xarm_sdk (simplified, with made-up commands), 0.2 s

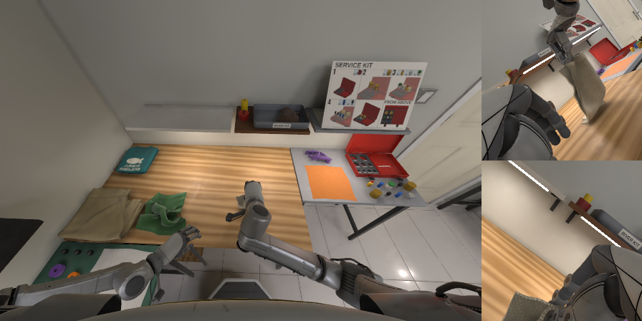R 493 -37 206, 35 -2 -94, 94 -4 35, 0, tips 17 41 135, 25 55 136, 3 55 135, -11 51 131. L 330 196 112, 41 -33 -85, -66 53 -53, 34, tips 14 -25 134, 25 -76 135, 6 -76 136, -11 -76 131. Base. Head 0 48. Camera 132 2 837, 67 0 -75, 0 -100 0
right.set_servo_cartesian([493.1, -37.1, 205.9, 159.6, 0.2, 87.5])
right.set_gripper_position(0)
right.move_thumb(16.9, 40.8, 134.7)
right.move_index(25.3, 54.8, 135.9)
right.move_middle(3.1, 55.0, 135.0)
right.move_ring(-11.0, 50.9, 131.4)
left.set_servo_cartesian([329.8, 195.9, 112.4, -148.0, -0.3, -128.6])
left.set_gripper_position(282)
left.move_thumb(14.4, -25.3, 134.2)
left.move_index(24.6, -75.6, 135.2)
left.move_middle(6.3, -76.1, 135.5)
left.move_ring(-11.3, -76.2, 131.2)
base.move(0.0, 0.0, 0.0)
head.move(-0.1, 48.1)

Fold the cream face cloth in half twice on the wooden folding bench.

right.set_servo_cartesian([482.4, -37.2, 196.2, 158.6, 0.2, 87.5])
right.move_thumb(23.5, 85.0, 109.5)
right.move_index(18.1, 28.4, 122.0)
right.move_middle(5.5, 41.7, 127.8)
right.move_ring(-11.0, 52.3, 131.4)
left.set_servo_cartesian([329.8, 195.8, 112.4, -148.0, -0.3, -128.6])
left.move_thumb(14.1, -25.5, 134.1)
left.move_index(24.4, -75.9, 135.4)
left.move_middle(6.3, -76.1, 135.6)
left.move_ring(-11.3, -75.8, 131.3)
